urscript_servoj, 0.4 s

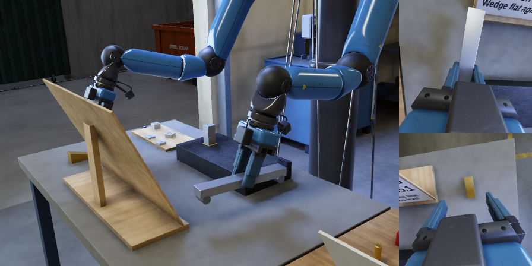R joints 35 20 85 9 -78 -19, 570 -522 104, 45 -13 -88, -28 -96 0, 94. L joints -14 23 78 5 -81 -11, 631 53 82, 32 -18 -93, -43 -90 3, 32. Torso joints 779. Base. Camera 1398 504 494, -76 -56 -32, -58 81 -5
servoj([0.6184, 0.3559, 1.4748, 0.1537, -1.3691, -0.3282]) # right
rq_move(0) # right
servoj([-0.2517, 0.4015, 1.3672, 0.0954, -1.4063, -0.1902]) # left
rq_move(169) # left
set_torso([0.779])
set_base([0.000, 0.000, 0.0000])

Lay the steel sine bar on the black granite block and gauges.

servoj([0.6210, 0.3511, 1.4826, 0.1559, -1.3707, -0.3301]) # right
servoj([-0.2671, 0.3267, 1.5167, 0.2329, -1.4736, -0.4330]) # left
rq_move(255) # left
set_base([0.000, 0.000, 0.0001])
